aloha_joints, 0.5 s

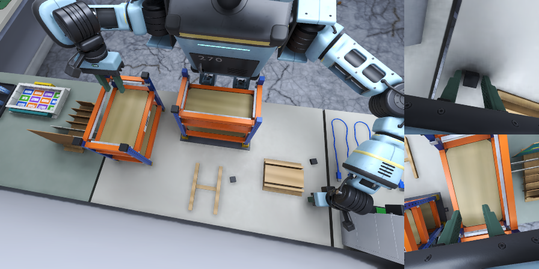R joints 128 77 -68 135 -72 107 -124, 340 -331 330, 21 0 -98, 7 -100 2, 39. L joints 110 57 -112 74 -85 66 27, 536 465 12, 0 0 -100, 18 -98 0, 37. Torso joints 434. Base. Camera 624 44 834, -33 -11 -94, -19 98 -5
[1.921, 0.995, -1.952, 1.298, -1.486, 1.149, 0.473, 0.34, 2.229, 1.343, -1.186, 2.349, -1.260, 1.863, -2.163, 0.36, 0.434, 0.000, 0.000, 0.000]

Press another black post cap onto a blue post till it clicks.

[1.918, 0.996, -1.947, 1.294, -1.477, 1.149, 0.463, 0.00, 2.229, 1.344, -1.186, 2.349, -1.260, 1.863, -2.164, 0.36, 0.434, 0.000, 0.000, 0.000]
